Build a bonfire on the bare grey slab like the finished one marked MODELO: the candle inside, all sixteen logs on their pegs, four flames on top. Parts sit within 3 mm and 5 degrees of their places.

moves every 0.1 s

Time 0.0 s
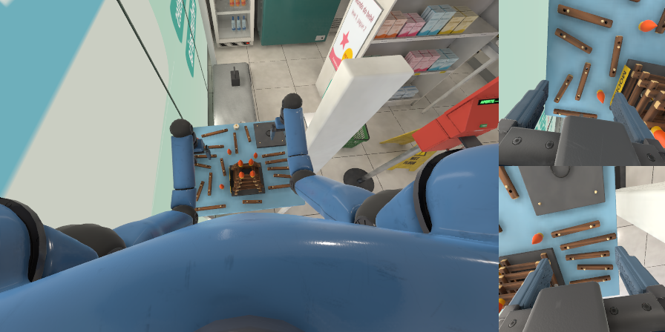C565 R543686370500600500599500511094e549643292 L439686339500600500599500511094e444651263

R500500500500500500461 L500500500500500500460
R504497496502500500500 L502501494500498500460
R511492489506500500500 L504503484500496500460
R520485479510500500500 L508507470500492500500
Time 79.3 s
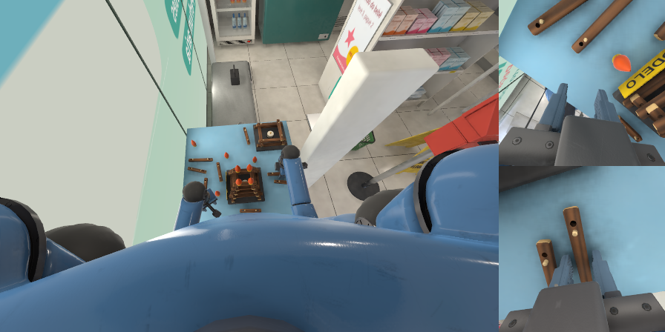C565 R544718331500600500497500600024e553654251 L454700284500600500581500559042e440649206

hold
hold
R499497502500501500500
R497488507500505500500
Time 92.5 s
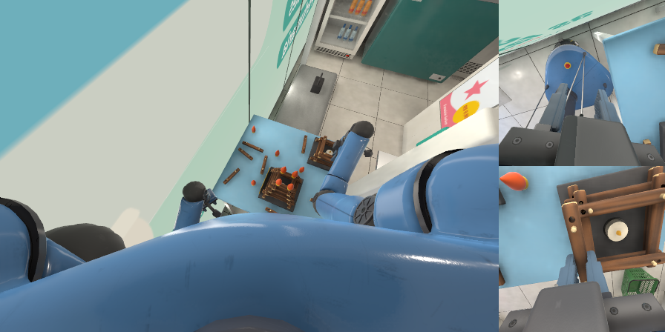C565 R609694342500600500541500591017e569649275 L454700284500600500581500559042e440649206

R503501507
R505502513
R505503512
R504505509
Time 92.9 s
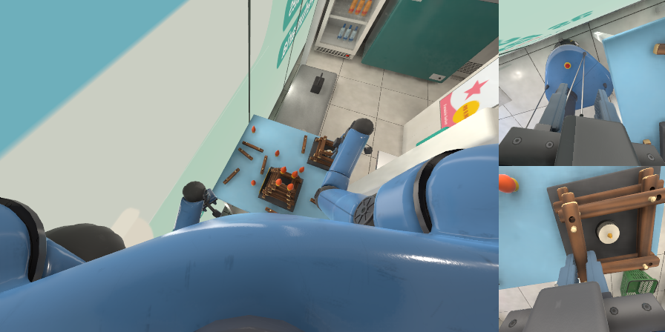C565 R611695347500600500541500591017e571647278 L454700284500600500581500559042e440649206

R502505505
R500504501
R499504499
R500505499
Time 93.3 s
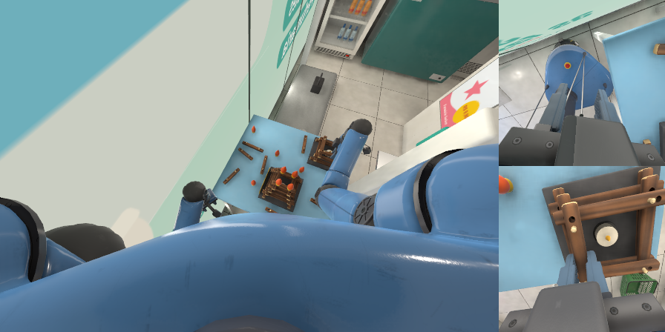C565 R612697348500600500541500591017e571647279 L454700284500600500581500559042e440649206

R500505500
R500505500
R500503500
hold
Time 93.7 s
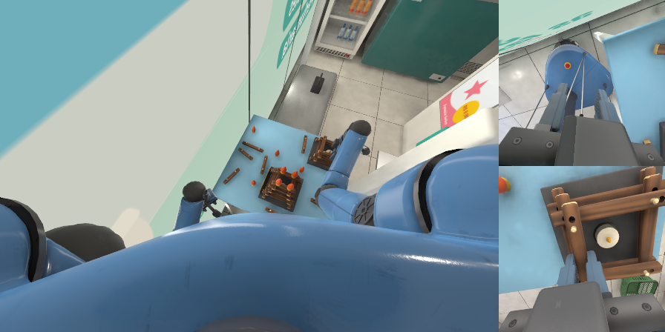C565 R612699348500600500541500591017e571647279 L454700284500600500581500559042e440649206

hold
R500500500
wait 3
R500500500500500500516
hold
hold
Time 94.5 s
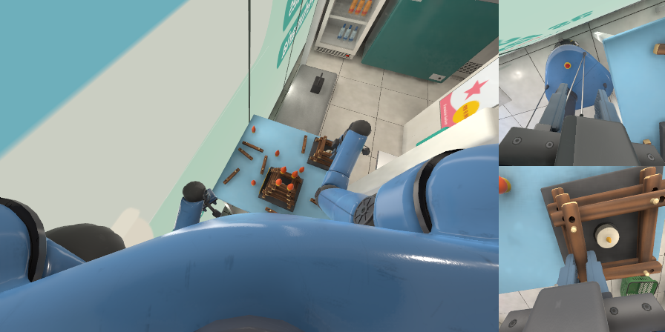C565 R612699348500600500541500591017e571647279 L454700284500600500581500559042e440649206

hold
hold
hold
R498497500
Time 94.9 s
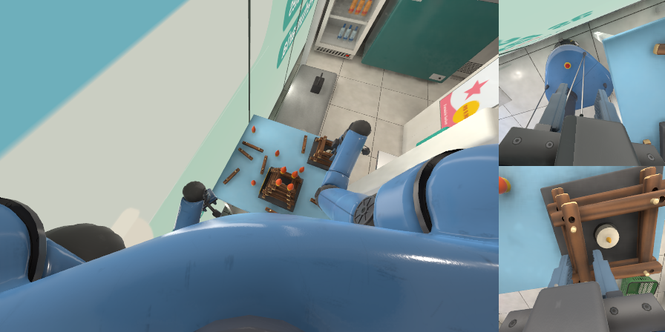C565 R611699348500600500541500591033e571647279 L454700284500600500581500559042e440649206

R492489502
R481482505
R465479509
R453483512
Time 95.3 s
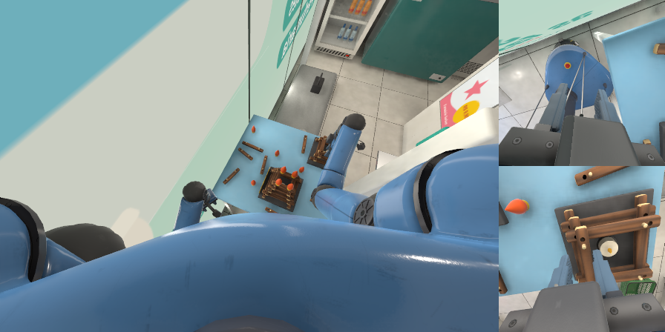C565 R600691351500600500541500591033e568648279 L454700284500600500581500559042e440649206

R446493513500501500500
R443502514
R443506514500501501500
R443508514500501501500
